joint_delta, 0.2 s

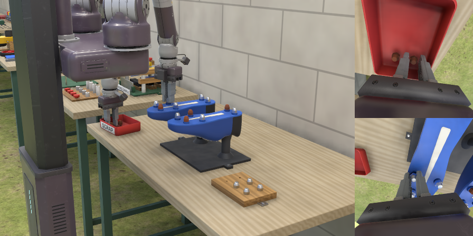R joints -47 43 45 64 1 28 -158, 348 126 193, -1 0 -100, 41 -91 0, 16. L joints 55 65 53 60 -8 2 51, 241 447 24, 0 1 -100, -99 -13 0, 26. Torso joints 933. Base. Camera -439 -1363 641, 46 84 -30, 87 -49 -1

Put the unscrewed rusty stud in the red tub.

R500503499498499499563496 L500494501505500500500500 B500500500
